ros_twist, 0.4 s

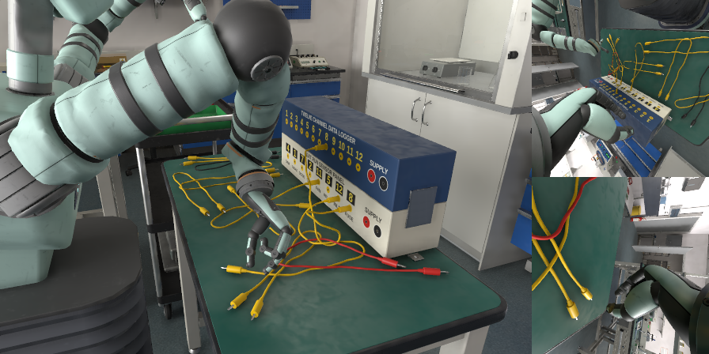R 384 -235 80, -52 -39 -76, 61 -79 -2, 9, tips 13 24 104, 13 54 105, 6 37 62. L 463 350 402, 64 28 -71, 0 93 37, 8, tips 12 -25 104, 13 -54 105, 6 -37 63. Base. Camera 218 -733 458, 31 87 -39, 94 -34 -1

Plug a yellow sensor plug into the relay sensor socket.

right_twist: {linear: {x: -0.012, y: -0.017, z: -0.054}, angular: {x: 0.01, y: 0.00, z: 0.52}}
right_gripper: {position: 0.009}
right_thumb: {thumb_x: 0.000, thumb_y: 0.000, thumb_z: 0.000}
right_index: {index_x: 0.000, index_y: 0.000, index_z: 0.000}
right_middle: {middle_x: 0.000, middle_y: 0.000, middle_z: 0.000}
left_twist: {linear: {x: 0.000, y: 0.000, z: 0.000}, angular: {x: 0.00, y: 0.00, z: 0.00}}
left_gripper: {position: 0.008}
left_thumb: {thumb_x: 0.000, thumb_y: 0.000, thumb_z: 0.000}
left_index: {index_x: 0.000, index_y: 0.000, index_z: 0.000}
left_middle: {middle_x: 0.000, middle_y: 0.000, middle_z: 0.000}
cmd_vel: {linear: {x: 0.000, y: 0.000}, angular: {z: 0.000}}
